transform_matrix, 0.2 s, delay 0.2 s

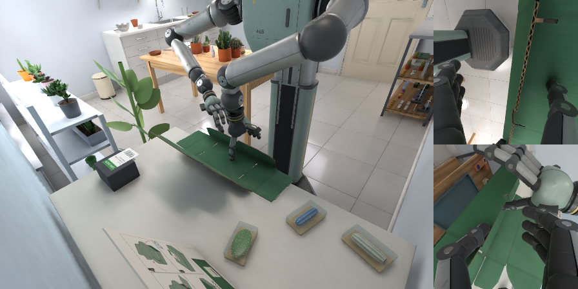R 400 -63 898, 44 79 -44, 22 38 90, 49, tips 0 -34 145, 23 33 146, 0 33 146, -23 33 146. L 396 41 836, -23 1 -97, 97 -7 -23, 126, tips 0 74 145, 23 -74 146, 0 -74 147, -23 -74 147. Base. Camera 999 487 1386, -58 -57 -58, -66 75 -9
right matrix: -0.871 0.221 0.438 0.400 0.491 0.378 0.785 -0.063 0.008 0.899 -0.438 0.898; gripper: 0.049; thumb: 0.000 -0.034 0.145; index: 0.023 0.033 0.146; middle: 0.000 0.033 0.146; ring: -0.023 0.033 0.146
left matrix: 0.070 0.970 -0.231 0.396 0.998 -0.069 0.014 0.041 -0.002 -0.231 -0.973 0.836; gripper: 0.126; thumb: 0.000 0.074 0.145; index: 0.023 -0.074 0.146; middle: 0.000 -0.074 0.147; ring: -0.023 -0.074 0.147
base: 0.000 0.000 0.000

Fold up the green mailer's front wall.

right matrix: -0.871 0.217 0.442 0.417 0.492 0.381 0.783 -0.066 0.001 0.899 -0.438 0.891; gripper: 0.044; thumb: 0.000 -0.029 0.144; index: 0.023 0.033 0.147; middle: 0.000 0.033 0.147; ring: -0.023 0.033 0.147
left matrix: 0.080 0.949 -0.304 0.388 0.997 -0.076 0.026 0.043 0.001 -0.305 -0.952 0.825; gripper: 0.115; thumb: 0.000 0.058 0.150; ring: -0.023 -0.075 0.146
